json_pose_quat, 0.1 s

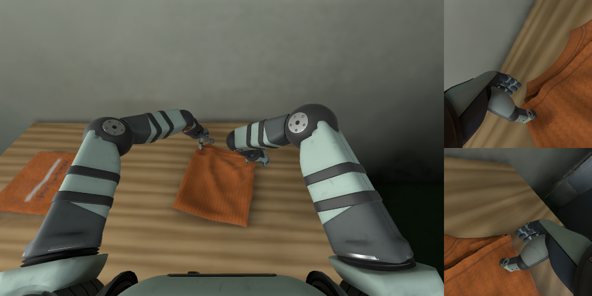R 543 -150 29, 17 14 -98, 17 -98 -11, 58, tips 13 4 104, 17 74 105, 3 75 105, -11 75 102. L 637 89 39, -11 5 -99, -96 25 12, 57, tips 12 -5 105, 18 -74 106, 3 -74 105, -11 -74 102. Base. Head 0 52. Camera 131 0 654, 61 0 -79, 0 -100 0
{"right": {"position": [0.543, -0.150, 0.029], "rotation": [0.063, -0.991, -0.079, -0.091], "gripper": 0.058, "thumb": [0.013, 0.004, 0.104], "index": [0.017, 0.074, 0.105], "middle": [0.003, 0.075, 0.105], "ring": [-0.011, 0.075, 0.102]}, "left": {"position": [0.637, 0.089, 0.039], "rotation": [0.028, 0.608, -0.791, -0.052], "gripper": 0.057, "thumb": [0.012, -0.005, 0.105], "index": [0.018, -0.074, 0.106], "middle": [0.003, -0.074, 0.105], "ring": [-0.011, -0.074, 0.102]}, "base": [0.000, 0.000, 0.000], "head": [-0.001, 0.906]}

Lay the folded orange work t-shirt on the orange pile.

{"right": {"position": [0.543, -0.151, 0.028], "rotation": [0.061, -0.992, -0.024, -0.107], "index": [0.017, 0.075, 0.106]}, "left": {"position": [0.637, 0.088, 0.038], "rotation": [0.047, 0.645, -0.761, -0.052], "thumb": [0.012, -0.004, 0.105], "index": [0.018, -0.074, 0.105]}, "head": [0.002, 0.907]}
